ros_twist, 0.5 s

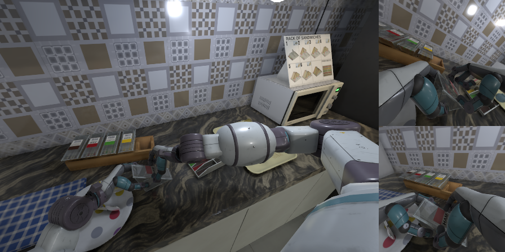R 603 -153 76, 9 52 -85, 98 -19 -2, 27, tips 24 25 133, 25 90 133, 9 56 79. L 610 -119 60, -18 -85 -50, -98 20 0, 51, tips 19 -22 153, 30 -93 155, 6 -94 154. Base. Head -34 35. Camera 172 -50 597, 68 -46 -57, -56 -83 0

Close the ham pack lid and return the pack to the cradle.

right_twist: {linear: {x: -0.004, y: -0.013, z: 0.025}, angular: {x: 0.00, y: 0.00, z: 0.00}}
right_gripper: {position: 0.012}
right_thumb: {thumb_x: 0.000, thumb_y: 0.000, thumb_z: 0.000}
right_index: {index_x: 0.000, index_y: 0.000, index_z: 0.000}
right_middle: {middle_x: 0.000, middle_y: 0.000, middle_z: 0.000}
left_twist: {linear: {x: 0.000, y: 0.000, z: -0.001}, angular: {x: 0.00, y: 0.00, z: 0.00}}
left_gripper: {position: 0.037}
left_thumb: {thumb_x: 0.003, thumb_y: -0.001, thumb_z: 0.000}
left_index: {index_x: 0.000, index_y: 0.000, index_z: 0.000}
left_middle: {middle_x: 0.000, middle_y: 0.000, middle_z: 0.000}
cmd_vel: {linear: {x: 0.000, y: 0.000}, angular: {z: 0.002}}
head: {pan: 0.00, tilt: 0.00}
